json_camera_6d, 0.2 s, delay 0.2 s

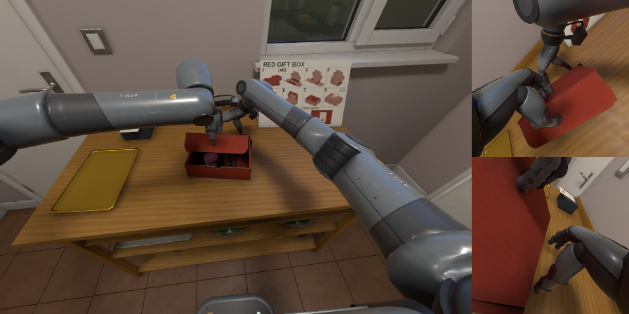R -24 -94 749, -1 71 71, -97 -17 17, 90, tips 16 -6 124, 28 100 125, 6 100 125, -17 100 121. L -68 -71 581, -1 80 61, -7 60 -79, 49, tips 17 -14 124, 27 -80 125, 6 -80 124, -16 -80 121. Base. Head -4 47. Camera 1404, 0 -68 -73
{"right": {"position": [-0.024, -0.094, 0.749], "rotation": [-0.240, 0.684, -0.689, -0.971, -0.174, 0.166], "gripper": 0.090, "thumb": [0.016, -0.006, 0.124], "index": [0.028, 0.100, 0.125], "middle": [0.006, 0.100, 0.125], "ring": [-0.017, 0.100, 0.121]}, "left": {"position": [-0.068, -0.071, 0.581], "rotation": [0.998, 0.051, -0.048, -0.069, 0.603, -0.795], "gripper": 0.049, "thumb": [0.017, -0.014, 0.124], "index": [0.027, -0.080, 0.125], "middle": [0.006, -0.080, 0.124], "ring": [-0.016, -0.080, 0.121]}, "base": [0.000, 0.000, 0.000], "head": [-0.071, 0.821]}

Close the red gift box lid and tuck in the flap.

{"right": {"position": [-0.029, -0.077, 0.755], "rotation": [-0.241, 0.686, -0.686, -0.970, -0.177, 0.165], "gripper": 0.090, "thumb": [0.016, -0.006, 0.124], "index": [0.028, 0.099, 0.125], "middle": [0.006, 0.100, 0.125], "ring": [-0.017, 0.100, 0.121]}, "left": {"position": [-0.068, -0.071, 0.581], "rotation": [0.998, 0.051, -0.047, -0.068, 0.603, -0.795], "gripper": 0.049, "thumb": [0.016, -0.014, 0.123], "index": [0.026, -0.080, 0.125], "middle": [0.006, -0.079, 0.124], "ring": [-0.016, -0.080, 0.121]}, "base": [0.000, 0.000, 0.000], "head": [-0.072, 0.821]}
